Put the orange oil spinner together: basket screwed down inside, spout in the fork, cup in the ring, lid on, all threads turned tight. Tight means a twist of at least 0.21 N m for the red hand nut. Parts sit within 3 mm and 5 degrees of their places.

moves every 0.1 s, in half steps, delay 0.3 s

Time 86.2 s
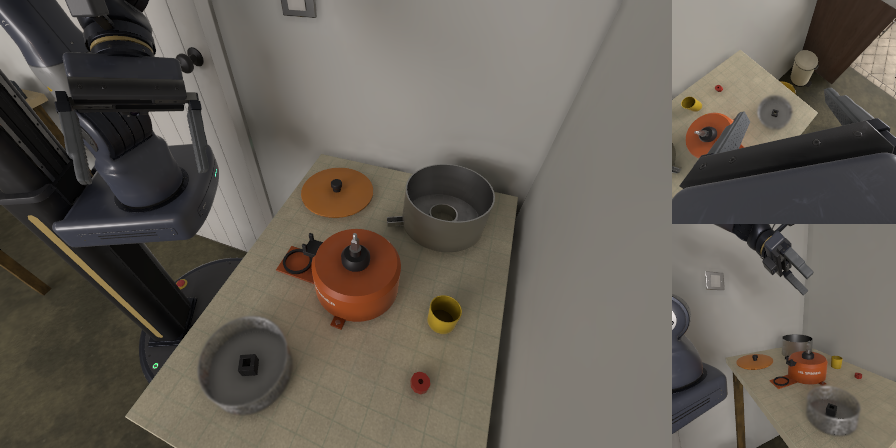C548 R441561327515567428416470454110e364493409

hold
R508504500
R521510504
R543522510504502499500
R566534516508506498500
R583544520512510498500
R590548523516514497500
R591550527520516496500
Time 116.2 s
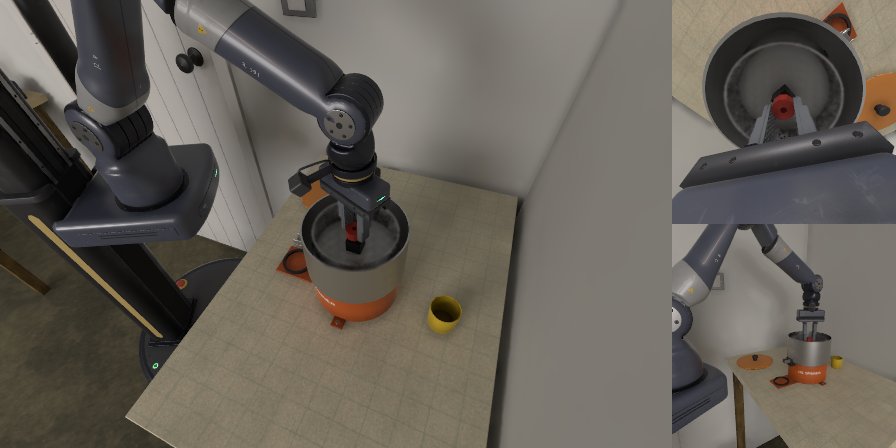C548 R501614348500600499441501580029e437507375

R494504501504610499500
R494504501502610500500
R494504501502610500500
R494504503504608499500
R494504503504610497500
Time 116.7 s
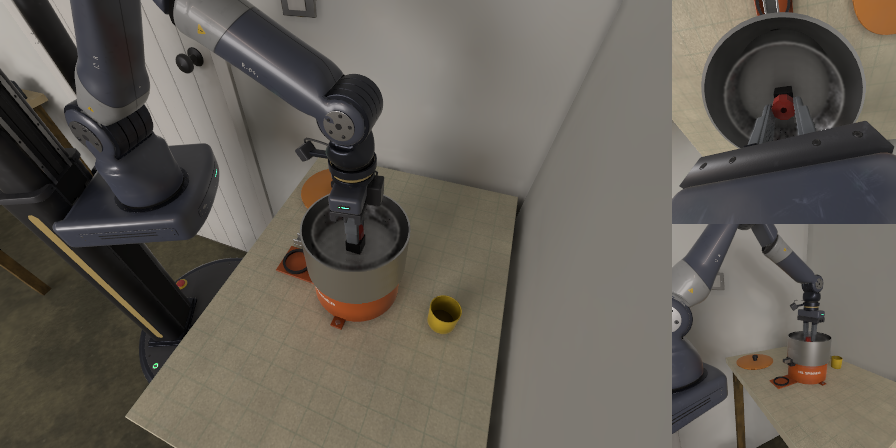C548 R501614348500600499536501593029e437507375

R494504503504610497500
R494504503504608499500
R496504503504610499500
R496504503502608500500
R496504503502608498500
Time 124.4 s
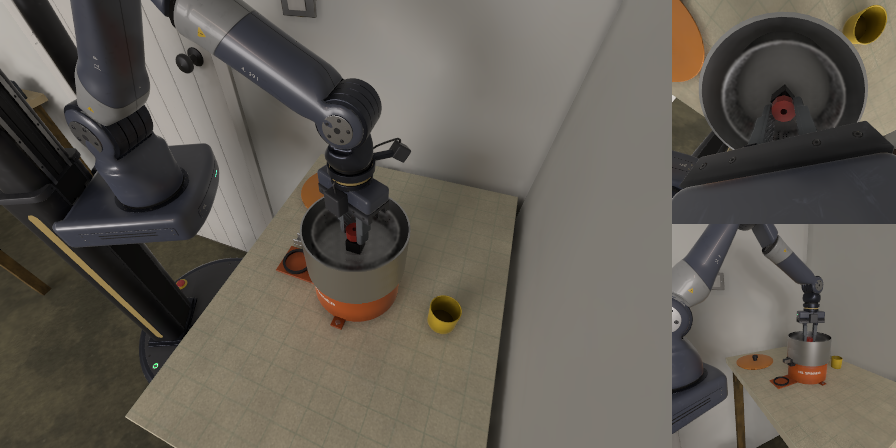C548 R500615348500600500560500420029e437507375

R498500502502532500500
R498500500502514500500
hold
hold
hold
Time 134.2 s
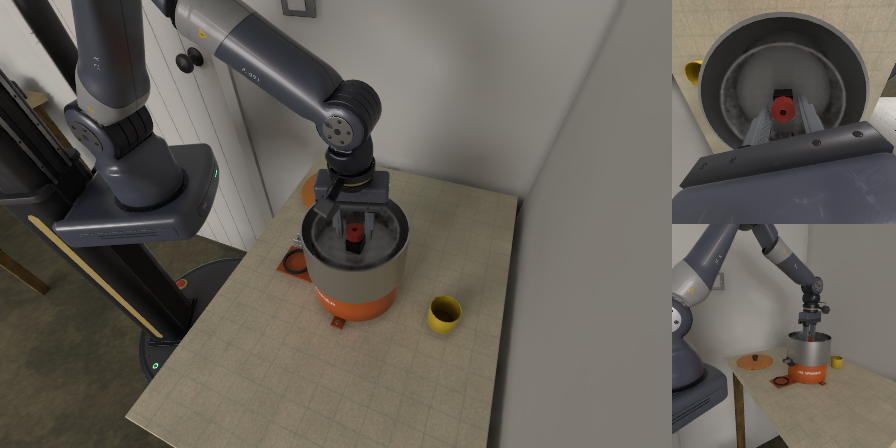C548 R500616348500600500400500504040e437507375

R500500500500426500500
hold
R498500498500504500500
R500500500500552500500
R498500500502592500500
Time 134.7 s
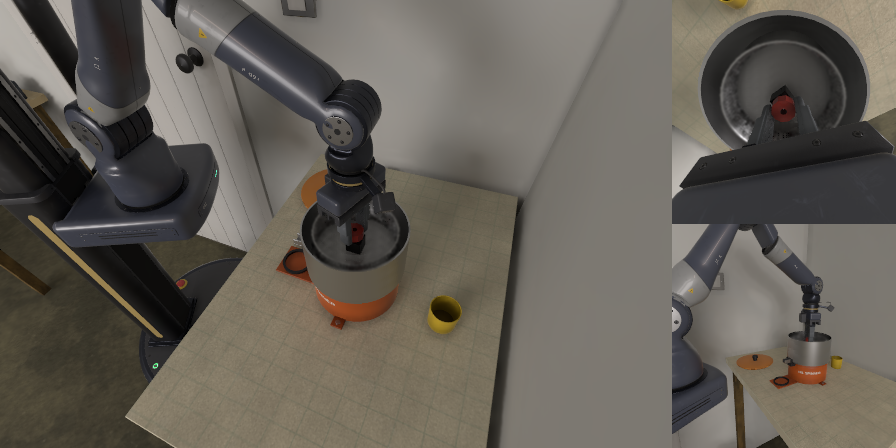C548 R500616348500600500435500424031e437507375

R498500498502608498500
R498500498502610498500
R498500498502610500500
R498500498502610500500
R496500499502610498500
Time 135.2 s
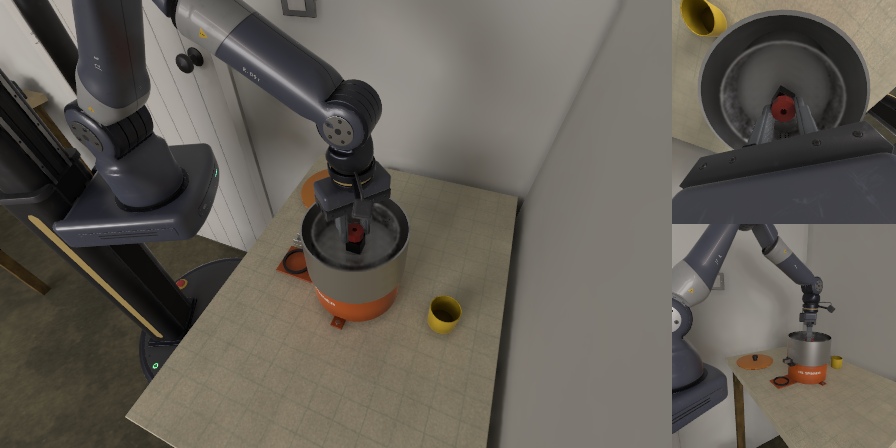C548 R500616349500600500405500468031e437507375

R496500499502612498500
R496500499502610500500
R494500499502612500500
R494500499502612500500
R494500499502612502500
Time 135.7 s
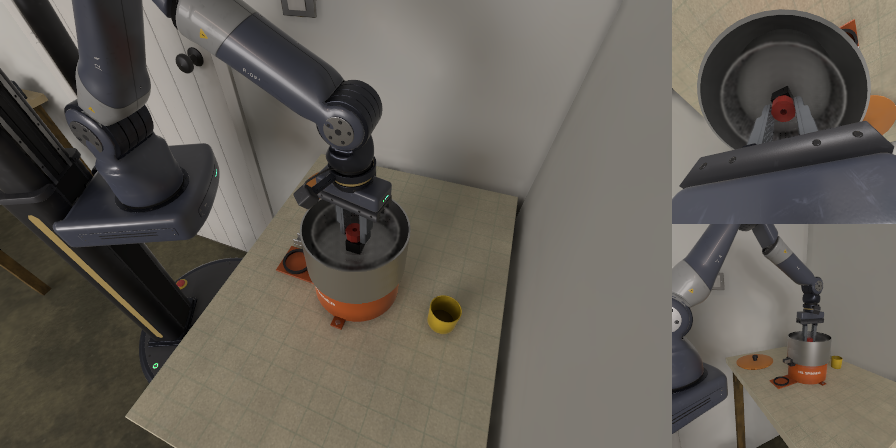C548 R500616348500600500424500565031e437507375

R494500501502612502500
R494500501502612500500
R494500501504610499500
R494500501504610499500
R494500503504610499500
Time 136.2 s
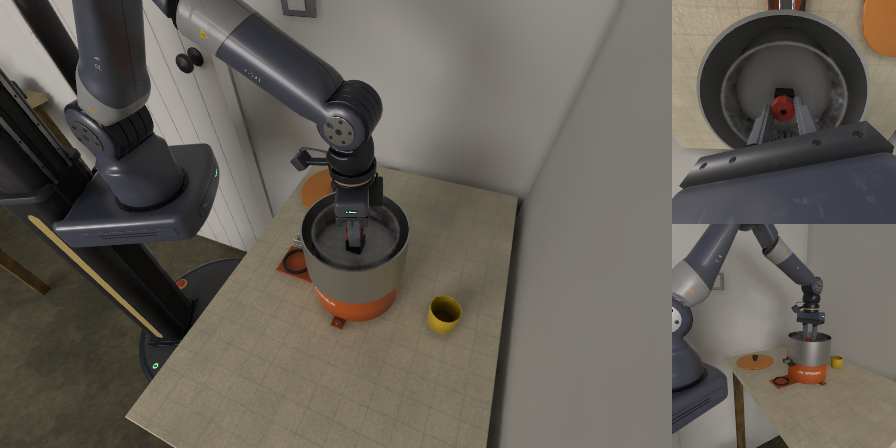C548 R501616348500600499520501598031e437507375

R494500503504610499500
R494500503504612499500
R494500503502610498500
R497500505502610498500
R497500505502610498500
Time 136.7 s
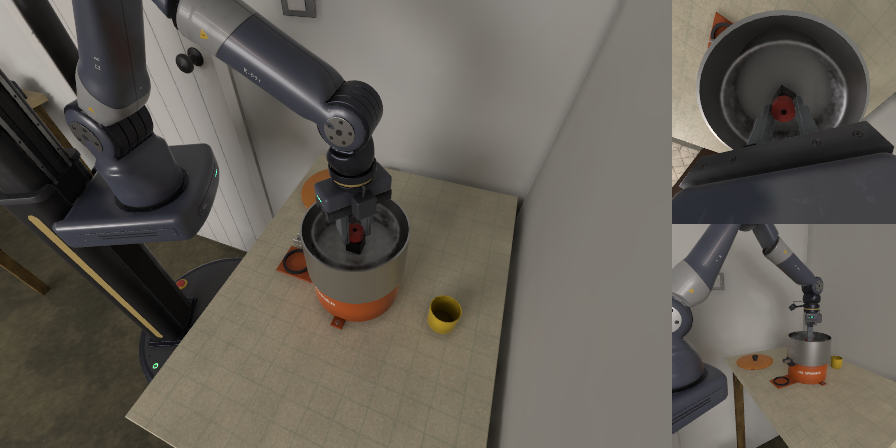C548 R500616348500600499595501533031e437508375

R497500505502610498500
R499500504502612498500
R498500502502612498500
R498500502502608498500
R498500502502584498500
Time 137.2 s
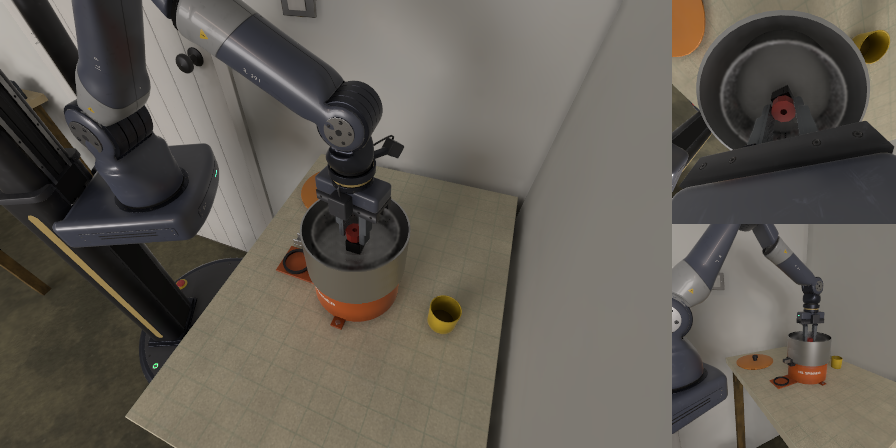C548 R500616348499600499576500435031e437508375

R498500502502558498510
R498500502502534500500
R500498500502514500500
hold
hold
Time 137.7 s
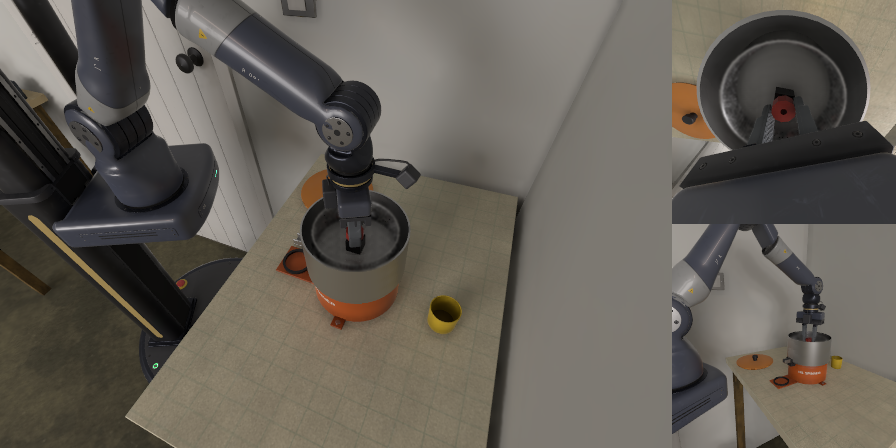C548 R500616348500600500501500400035e437507375

R498500500
hold
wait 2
R498498500498458500500
R498498500498414500500
R498498500500398500500
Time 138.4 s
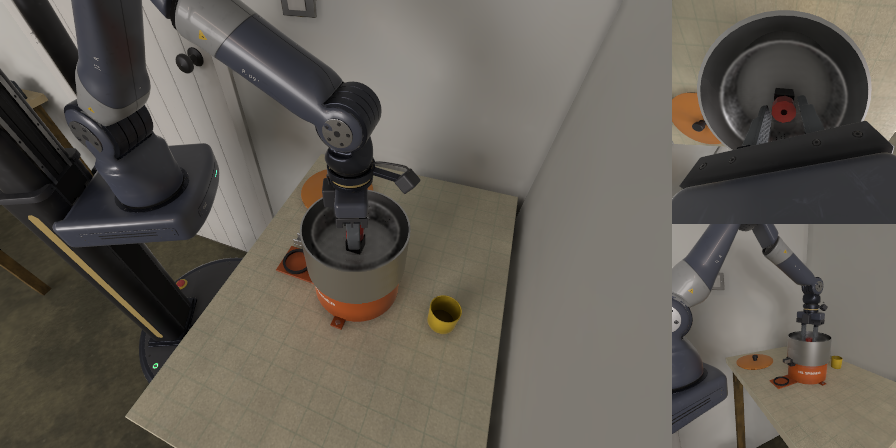C548 R500616348500600500495500400041e437508375

R500500500500398500500
R500500500498400500500
R498498500498398500500
R498498500500398500500
R498498500500398500500
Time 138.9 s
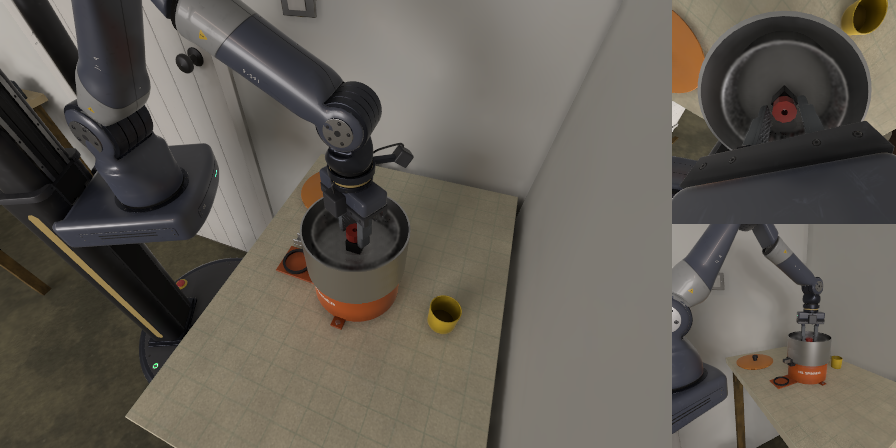C548 R500616348500600500567500426041e437508375

R498500500500400500500
R498500500500398500500
R498500498498396500500
R500498500498398500500
R500498500500398500500
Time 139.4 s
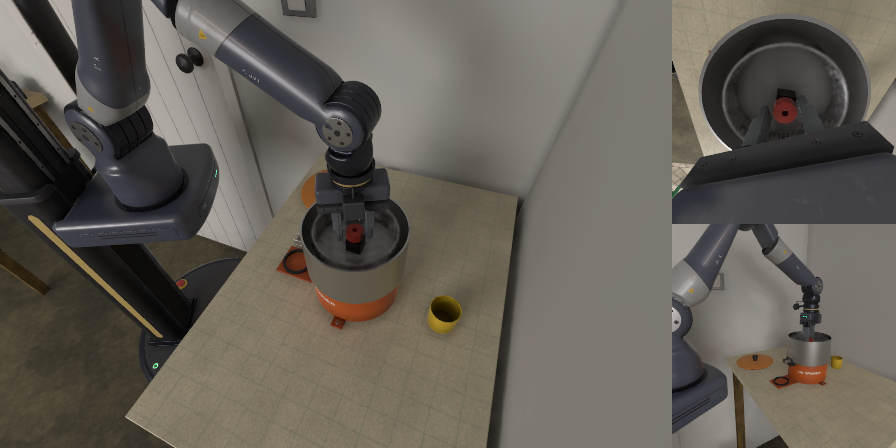C548 R500616348500600500599500513041e437507375

R498498500500400500500
R498498500498398500500
R498498500498400500500
R498500500500400500500
R498500500500398500500
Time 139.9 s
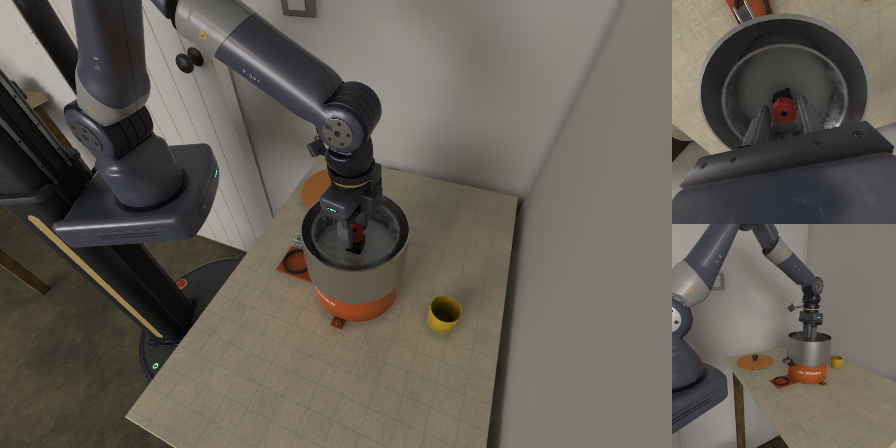C548 R500616348500600500546500589041e437508375

R498500500498398500500
R498498500498402500460
R500498500500420500500
R500498498500446500500
R496500503500474500500
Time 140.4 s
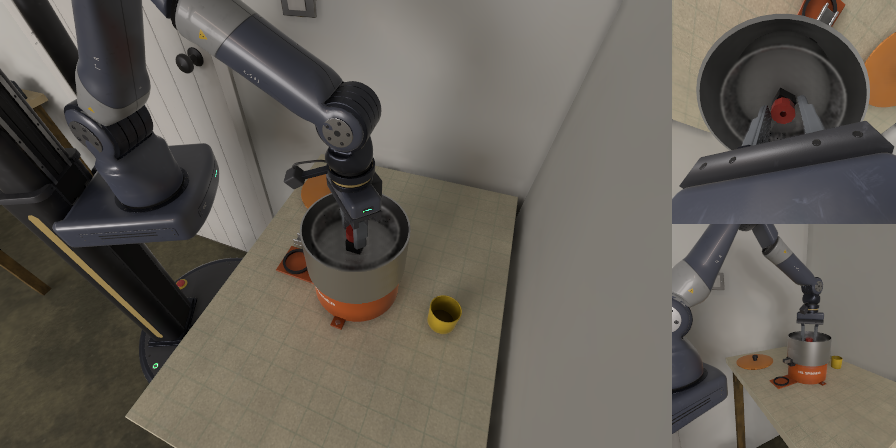C548 R500616348500600500454500589041e437507375

R496500503500496500500
R496500503500508500500
R496500503500520500500
R496500501500554500500
R496500501500590500500
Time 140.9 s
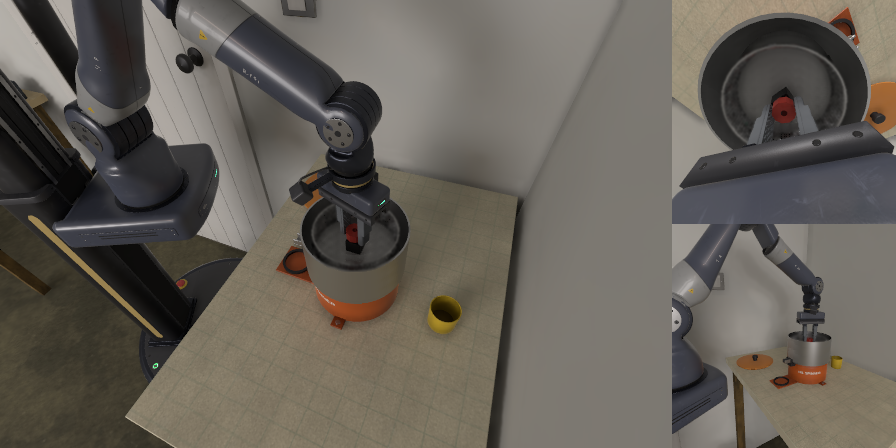C548 R500616348500600500428500569031e437508375

R498500502502606500500
R498500502502610500500
R498500502502610498500
R498500500502610498500
R498500500502608500500
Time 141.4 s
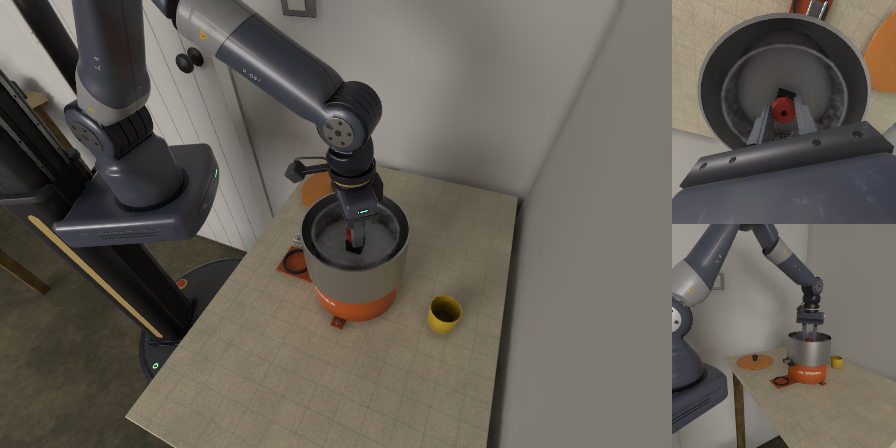C548 R500616348500600500487500599031e437508375

R498500500502608500500
R498500500504608497500
R498500500504608497500
R496500501502608498500
R496500501502608498500
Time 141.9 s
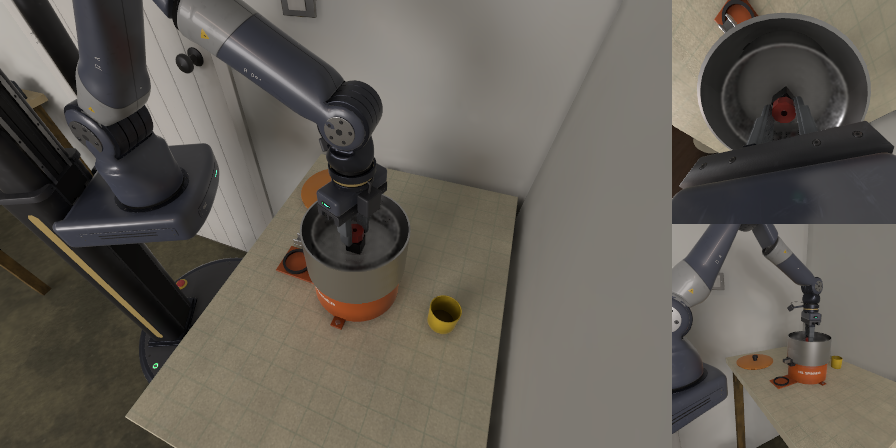C548 R500616348499600499579501561031e437508375

R496500501502608498500
R496500501502608498500
R496500501502608498500
R496500501502604498500
R496500501502580498500
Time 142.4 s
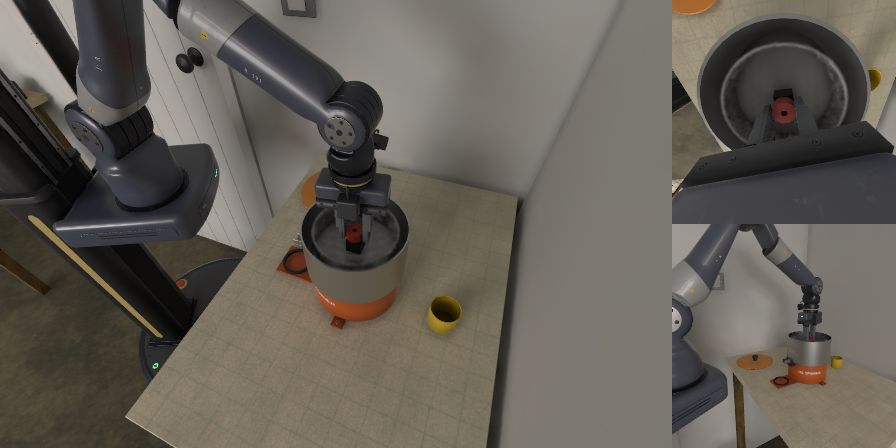C548 R500617348499600499594500465031e437508375

R496500501502556498500
R496500501502534498500
R496500501500522500500
R496500501500512500500
R496500501500506500500
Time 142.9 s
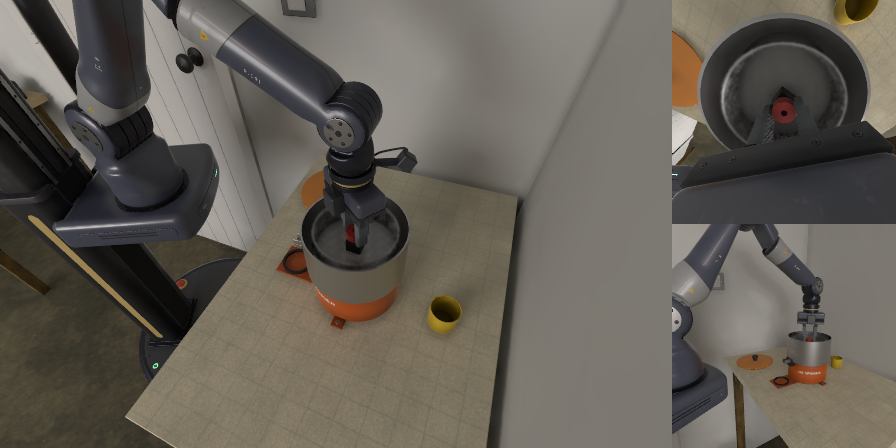C548 R500617348500600500546500411031e437508375

hold
hold
R496500501500524500500
R496500501500546500500
R496500501500554500500
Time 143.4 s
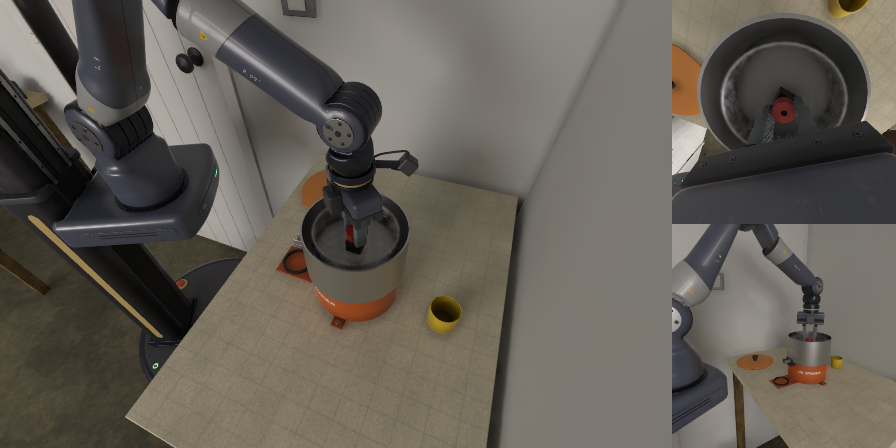C548 R500617348500600500539500408031e437508375

R498498502500550500500
R500498502500546498500
R498498500500542498500
R498498500500534498500
R498498500500524500500
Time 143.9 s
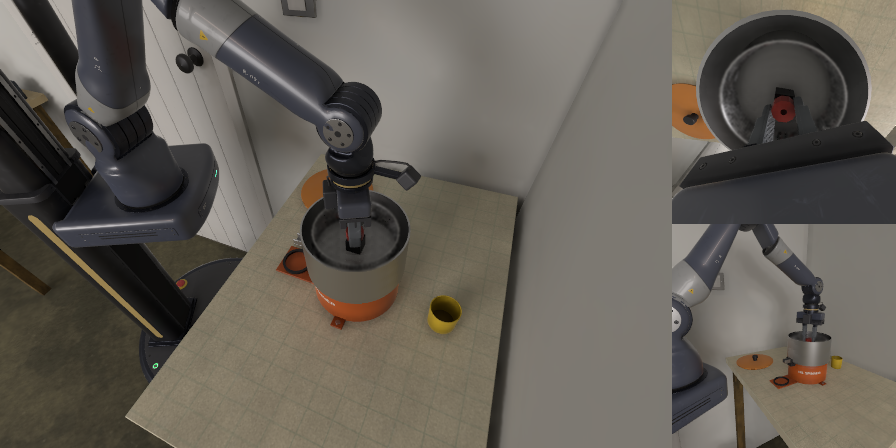C548 R500617348499600500501500400029e437508375

R498498500500514500500
hold
hold
R498498500500504500511
hold
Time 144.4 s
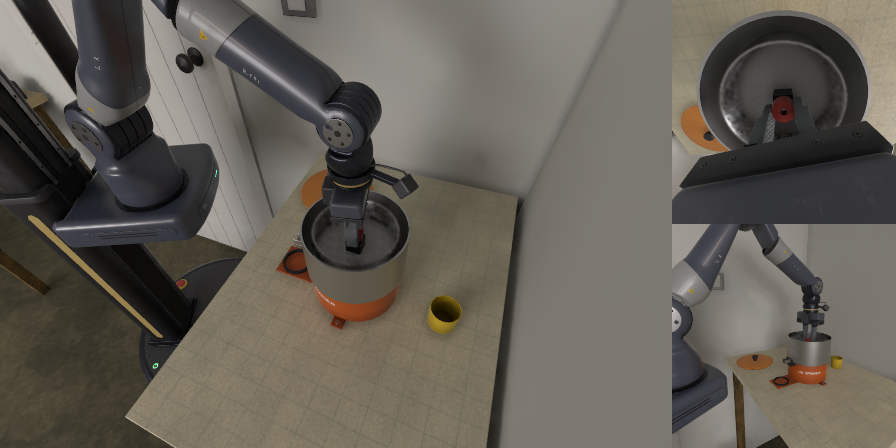C548 R500617348500600500480500402029e437508375

hold
hold
R498498500
R498486500
R500470500
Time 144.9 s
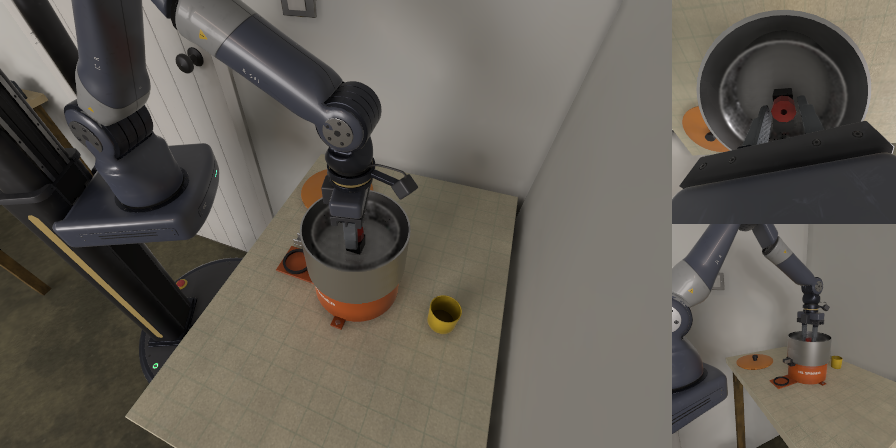C548 R500616348500600500479500402040e437508375

R504448491502498498500
R513438481501496496500
R524450465502492487500
R535466452504484479500
R540482445505480475500
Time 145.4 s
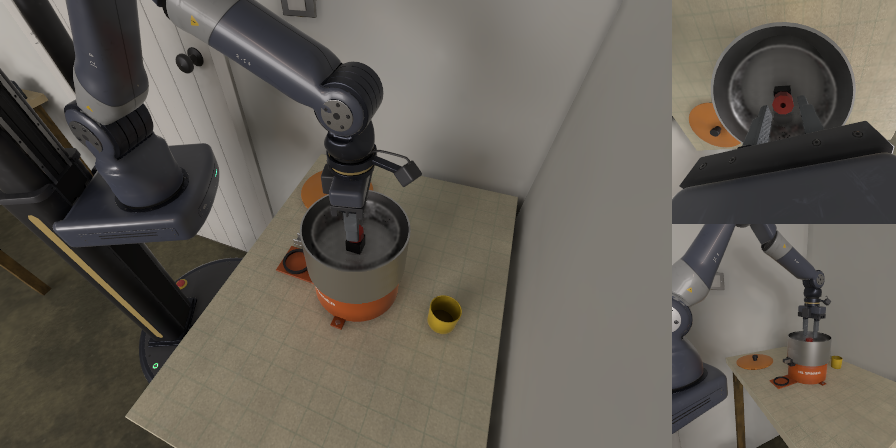C548 R501608347501600500479500402040e435506375

R542490445504478471500
R542496445504478471500
R542498445504478471534
R541502447504478471500
R541508449506478470500
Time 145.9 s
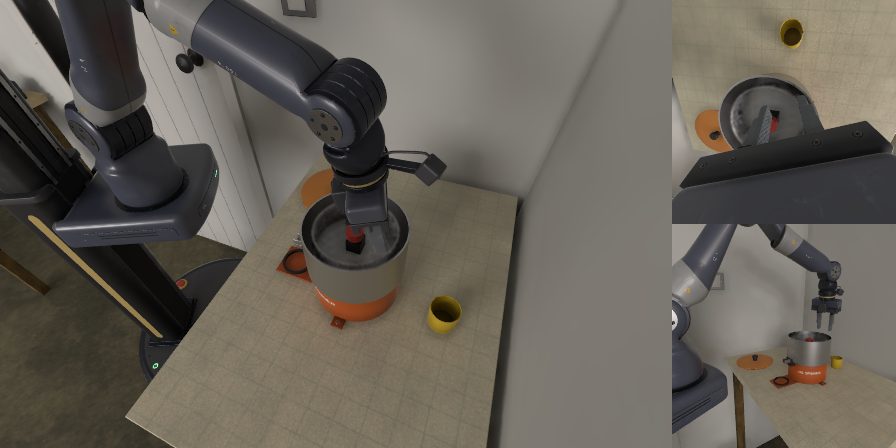C548 R511602334522597506497507400040e433507370

R540518453506478470500
R535530461504478471500
R529542470504478471500
R524552479504478471500
R518556488504478471500
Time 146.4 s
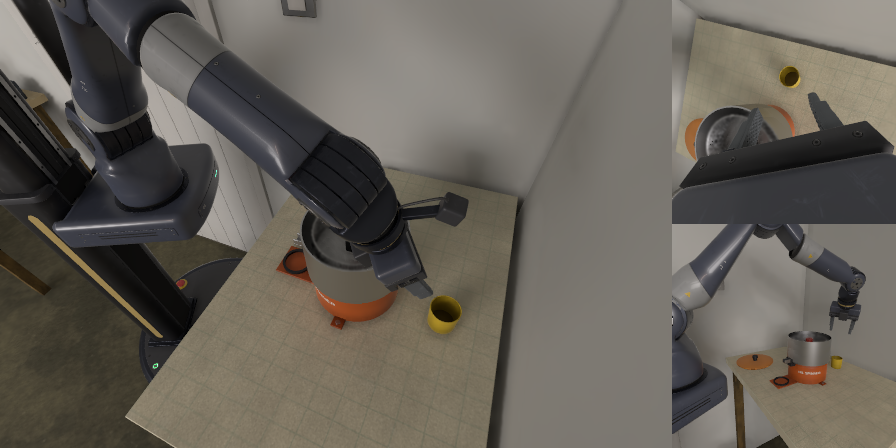C548 R523605320544588519520511403073e437515357

R511560496504478471500
R507560505504478471500
R505560507504478471500
R503562507505478473500
R503560507505480475500
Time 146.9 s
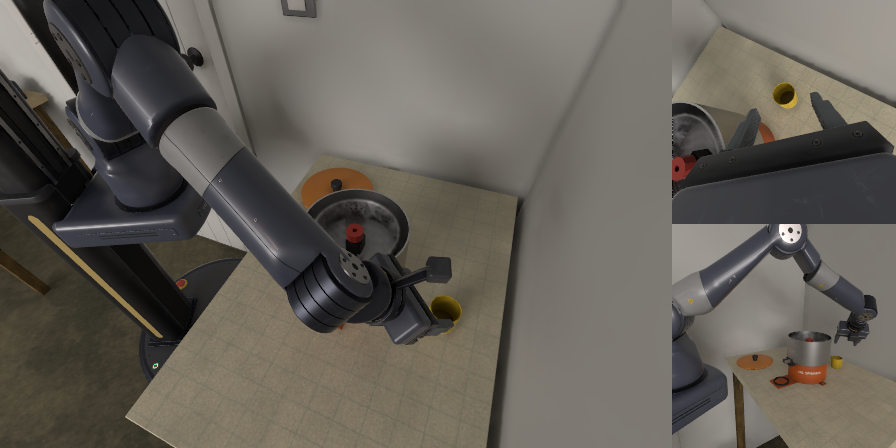C548 R529620316561572534542507410074e442529345

R503548507503488483500
R501536504500494492500
R498520502
R498512502
R498502500500500500500
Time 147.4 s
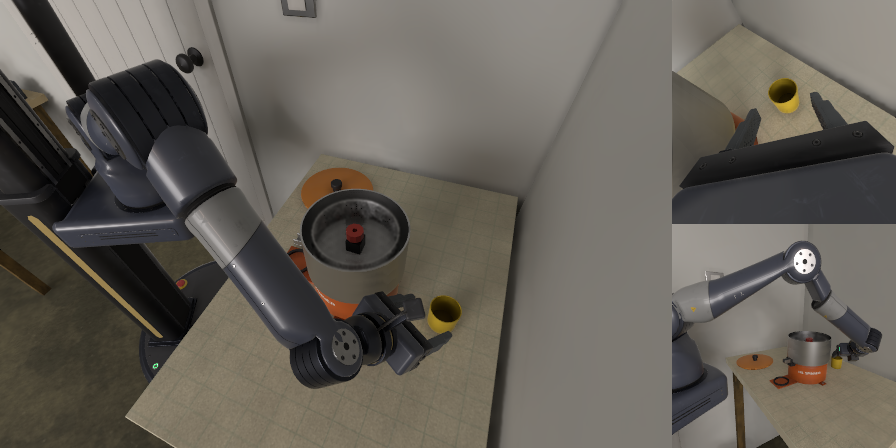C548 R530636318568557547557500418074e446546336

R498500500
hold
hold
R505504507
R513512514
R527522525
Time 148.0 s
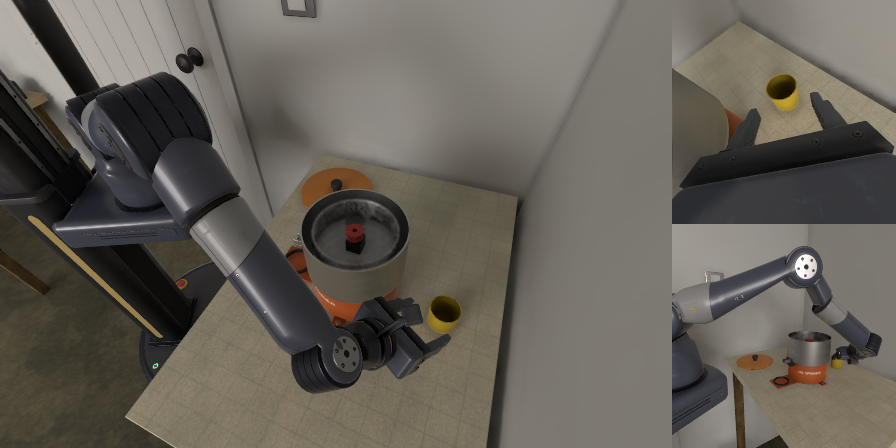C548 R530638318568556547557500418074e446549335

R539530533
R541534535
R538530529
R527522521
R517512513500500500494
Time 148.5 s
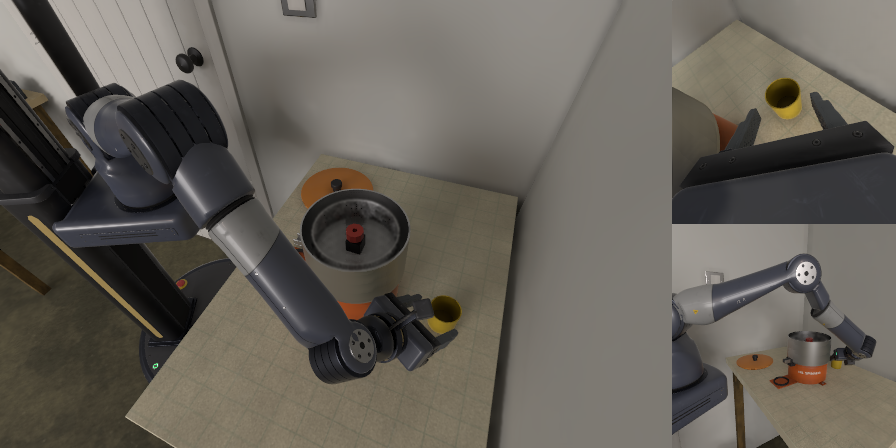C548 R536643323568556548557500418074e450553337

R509506506
R505502505
R501500504500500498494
hold
R498498500500500500494
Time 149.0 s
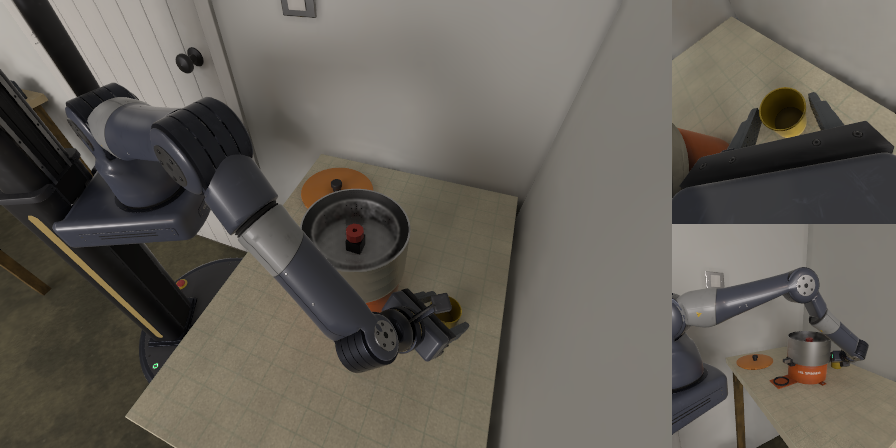C548 R543649327568556548557500418068e455559340

R498498500
R498498502500500500494
hold
R498498500500500500494
R498498500
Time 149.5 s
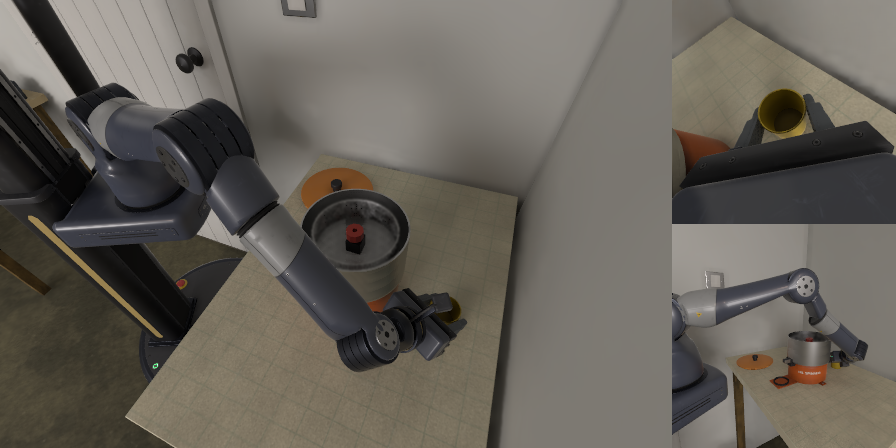C548 R543649328568556548557500418056e455560340

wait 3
R498482500
R498464500
R498434500
R498410502500502500500
R498390502
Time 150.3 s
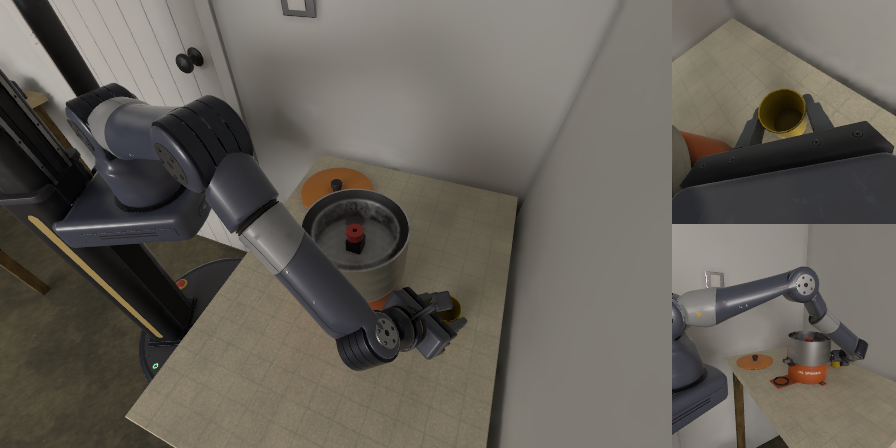C548 R543647328568556548557500418055e455559340

R498388502500502500500
R498386500500504500500
R496388501500504500500
R491386504500504500500
R480392510502504500500
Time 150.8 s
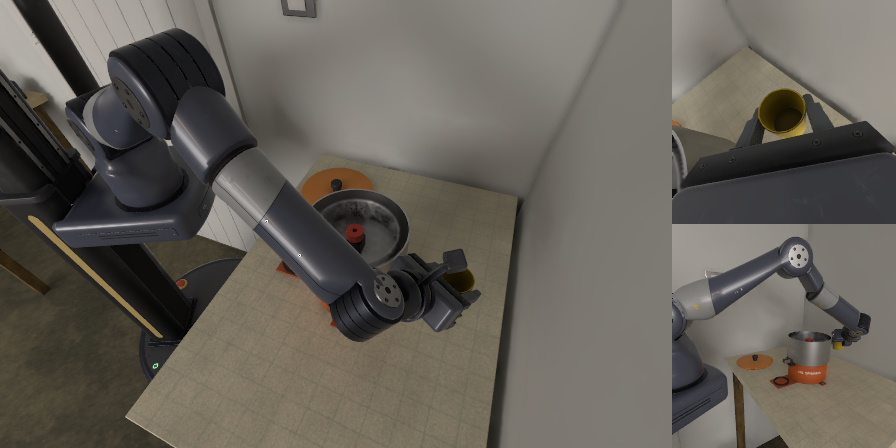C548 R543621328569556546556500417055e450541344

R457404519502506498500
R436420527
R417446537500504500500
R406472541500504502500
R399488544500504500500
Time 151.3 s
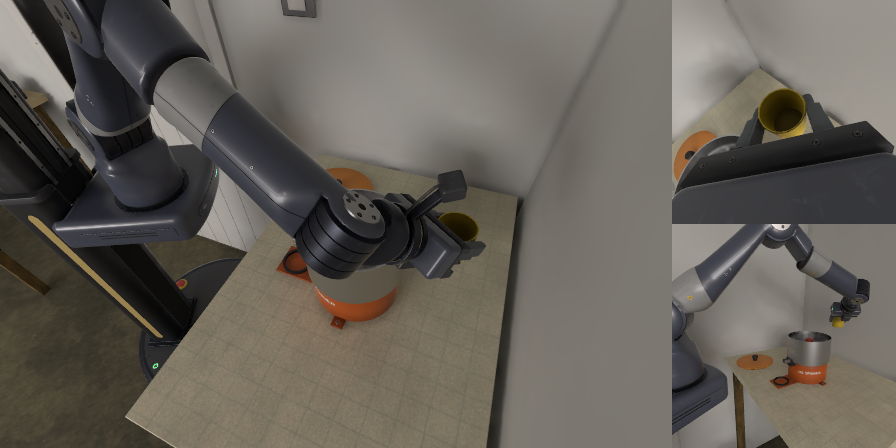C548 R537593330571555543551500414055e440521352

R399498544500504500500
R399508544500504502500
R397514545500504502500
R398520542500504500500
R400524542500504500500
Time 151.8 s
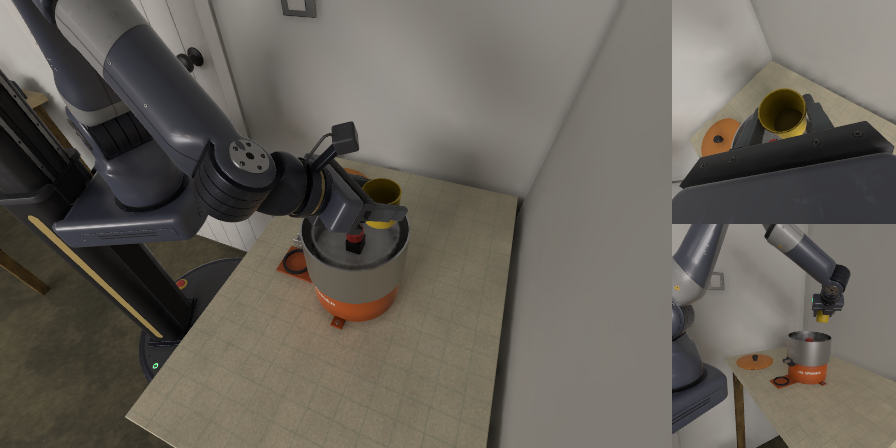C548 R511587342573555539547500412055e422503363

R404532541
R402538542500504502500
R404544541500504502500
R406548541498504500500
R414554537500504500500
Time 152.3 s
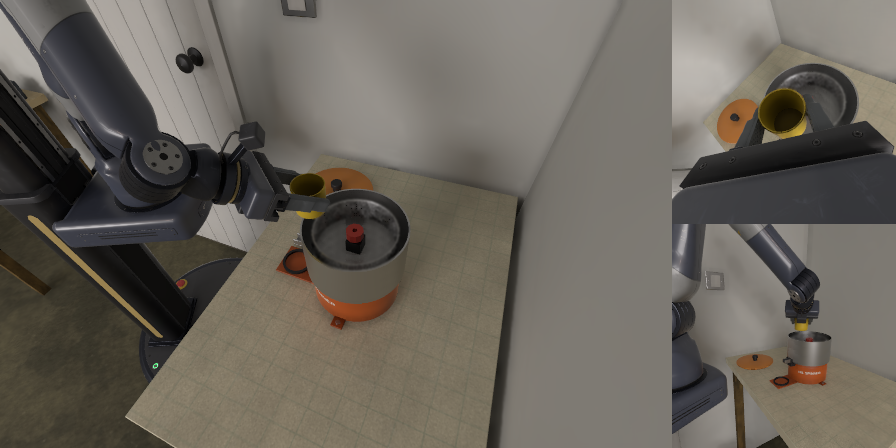C548 R484594353575555536544500410055e408495371

R419564534500504502500
R430578530500504502500
R441592524500504502500
R460602516500504502500
R475604509
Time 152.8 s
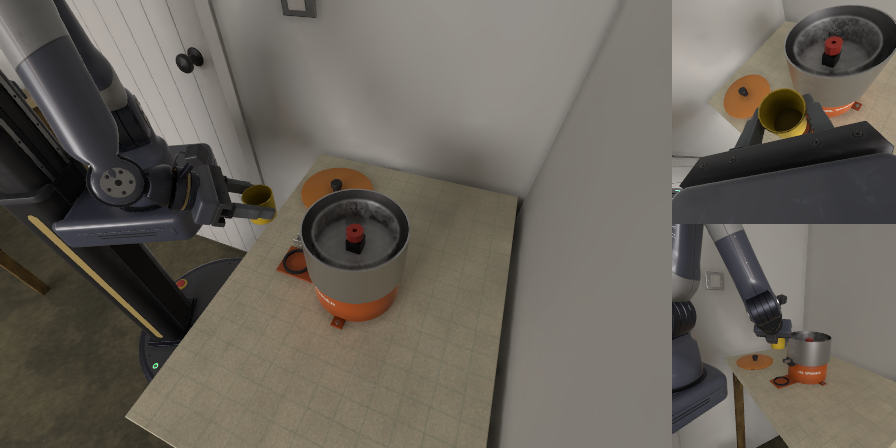C548 R460609364576556533539500408055e402495369

R489594504498502500500
R496580503
R498554502
R500532500
R500516500
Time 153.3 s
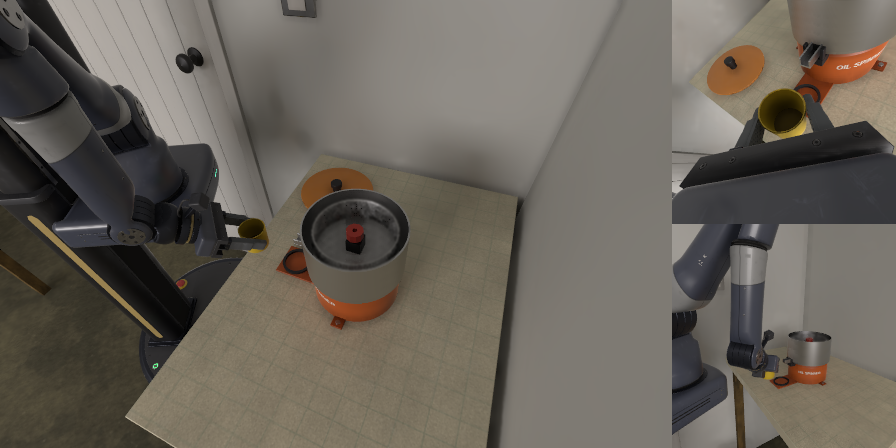C548 R452635367578555530536500407055e412517336

R500510500
R500506500
hold
hold
hold
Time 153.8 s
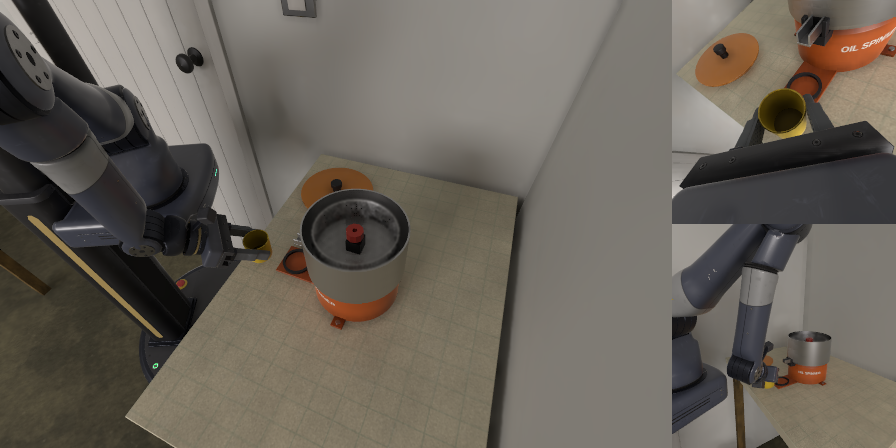C548 R452642367577556530536500407055e416528328

R514500499
R532500498
R554502494
R570502492
R570502492
R560500494
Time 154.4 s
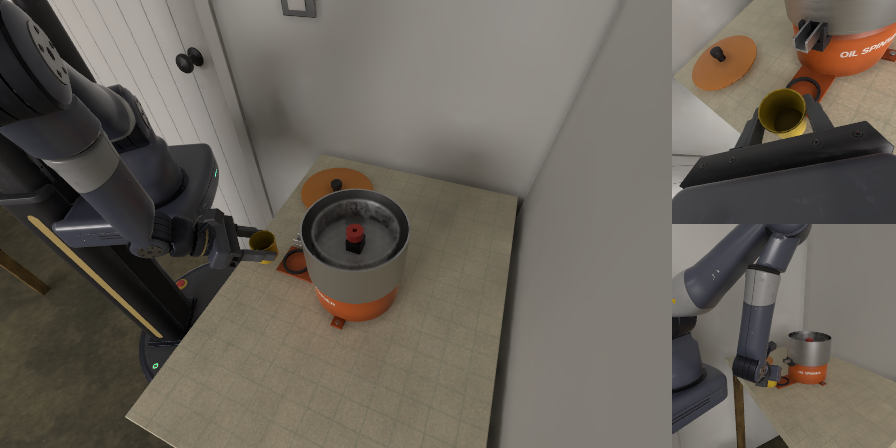C548 R457642367577556530536500407055e420528329

R538502495
R518508499
R506516499
R500520500
R498516500
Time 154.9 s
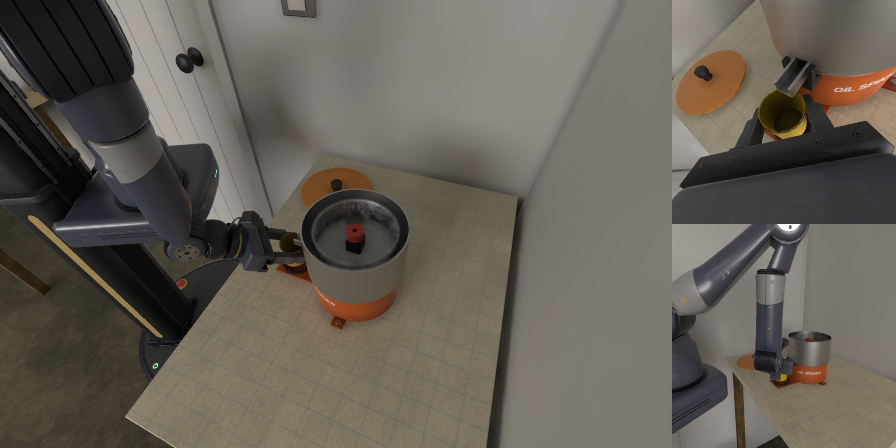C548 R472643365577556530536500407055e432526339

R498510500
hold
hold
R500504500500500500517
hold
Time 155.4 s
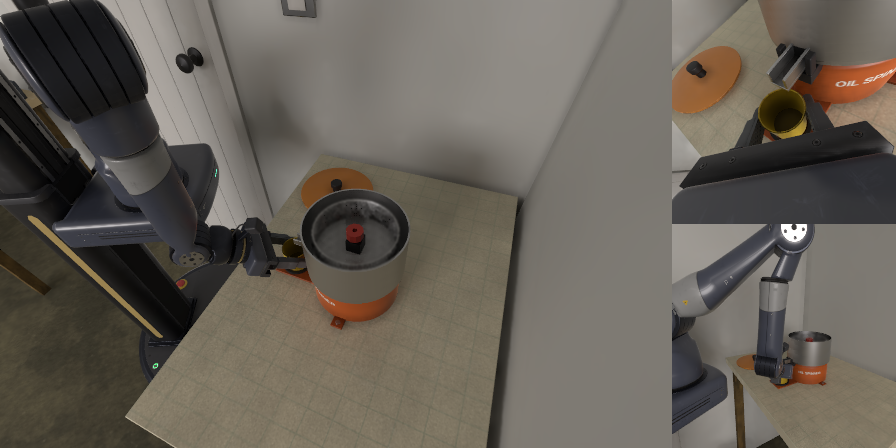C548 R472647365577556530536500407055e435531337

hold
hold
R496496501
R487490498
R476484492
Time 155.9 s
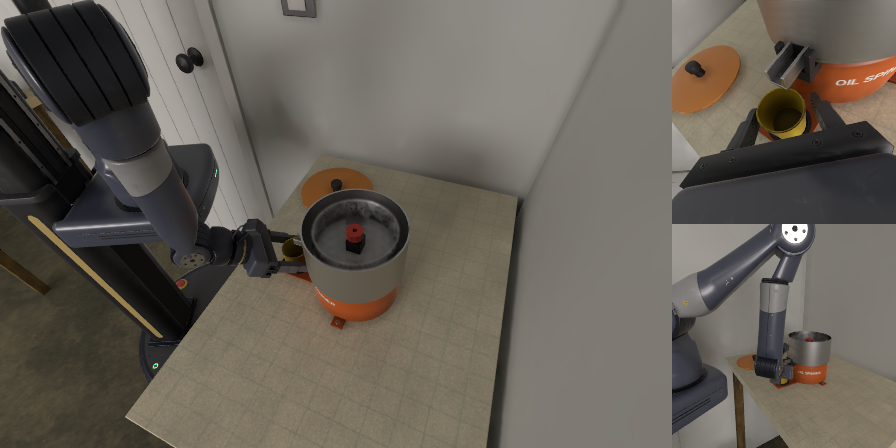C548 R472648365577556530536500407072e435532336

R459470488
R445456488
R450454504500498500500
R467458527
R489466557500494502500
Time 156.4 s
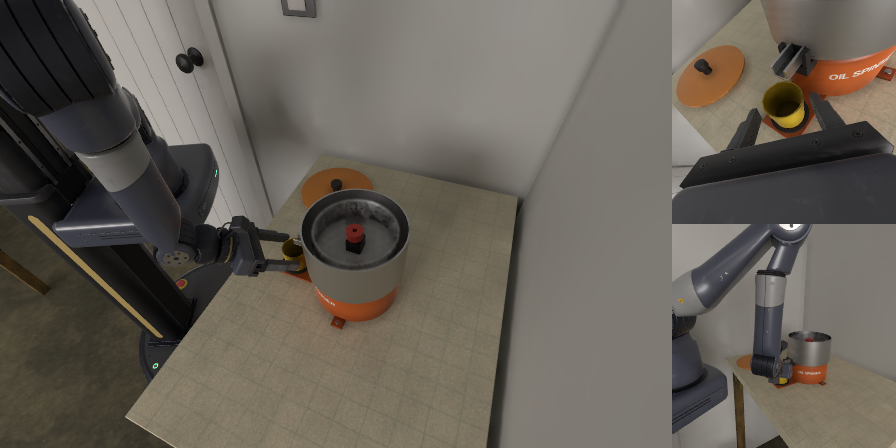C548 R465643363577556530536500407072e429528335

R508472580500492502494
R522480593498490502500
R528482601498490500494
R532484600500490500494
R533488597500490502494
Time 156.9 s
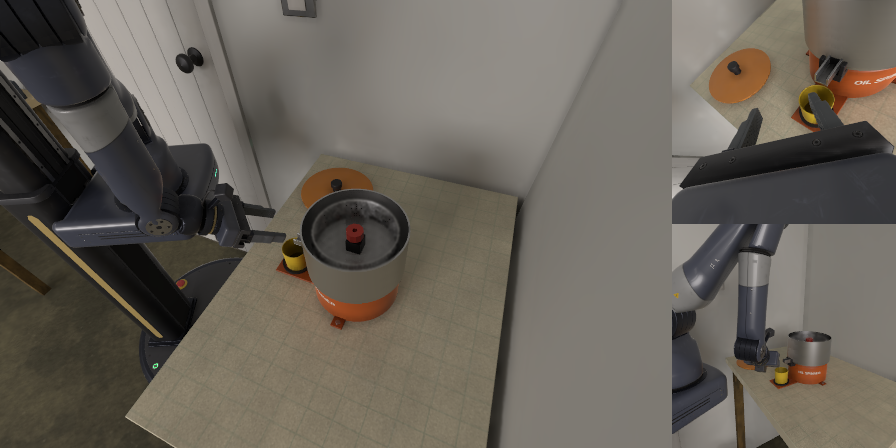C548 R461633376575557533540500409066e424517342

R541500596500490502494
R550514590500490500495
R555530571500492500500
R554536555500492500500
R541530535
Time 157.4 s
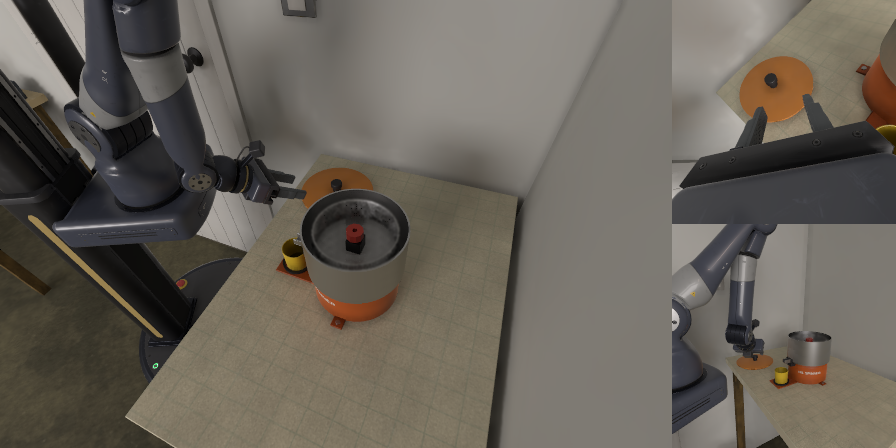C548 R470631402571558540549500413052e443514369

R526522519
R512512508
R507506503
R502502502
hold
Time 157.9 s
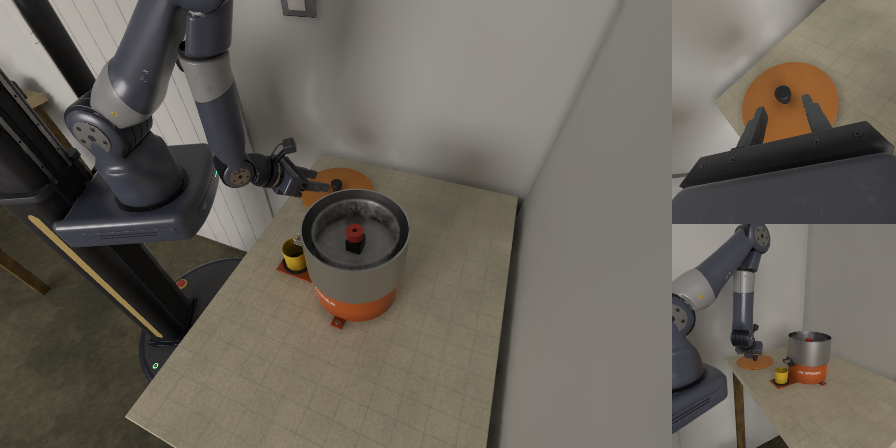C548 R482639413569559543553500415052e455521385

hold
hold
R505506505
R514516511
R529530521
R538536527
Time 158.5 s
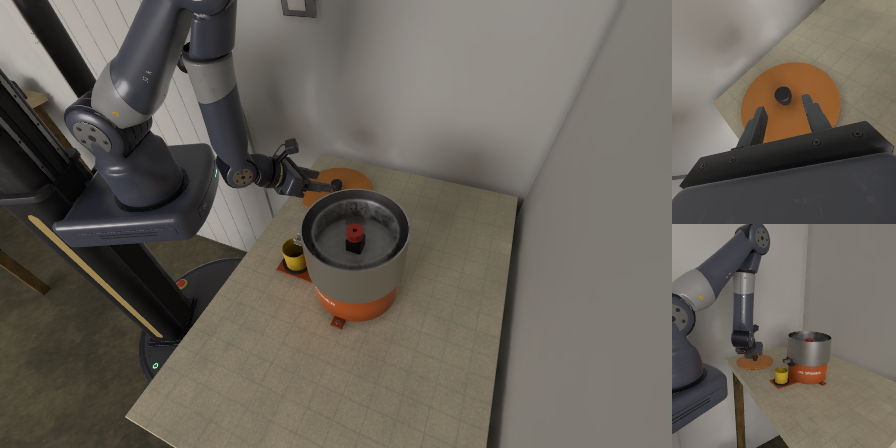C548 R482640414569559543553500415052e456522386

R533530524
R521518514500500500460
R512510508500500500460
R507504505500500500460
R500502502500500500460
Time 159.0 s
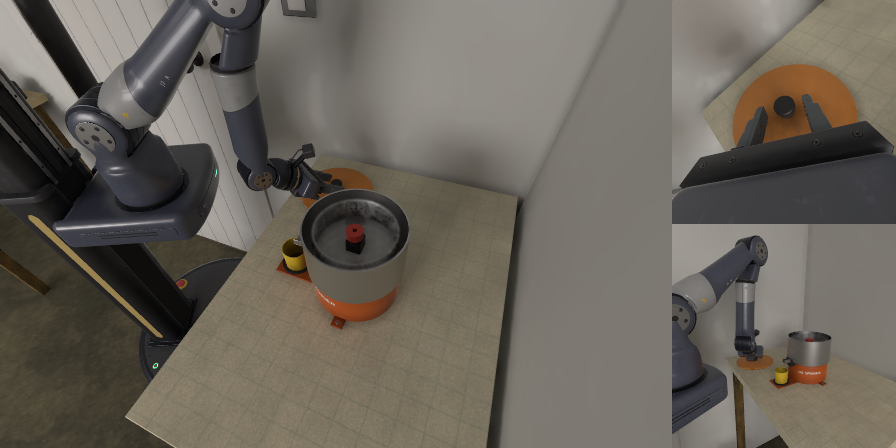C548 R490648419569559543553500415052e462529393

R498500498500500500467
R498500498
hold
hold
hold
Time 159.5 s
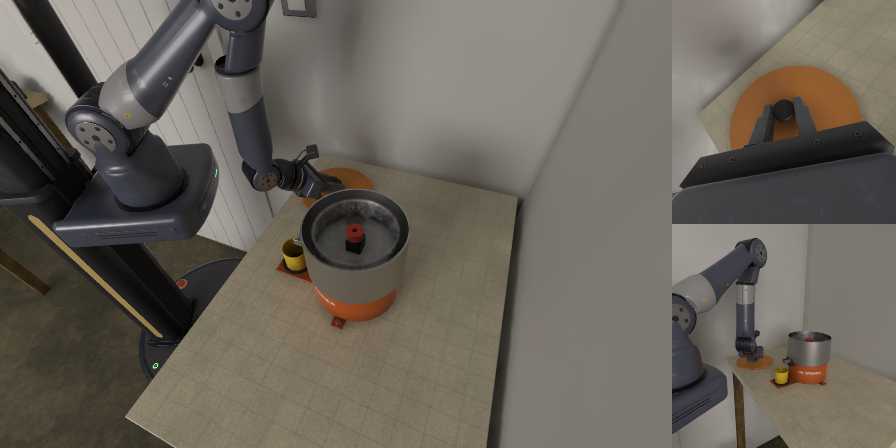C548 R492649420569559543553500415029e463531395

R498486498
R498468498
R500438498502502500500
R502412498502508500500
R500396498500514500500
R499392496500518498500
R500392492502520498500
R501392484502520500500
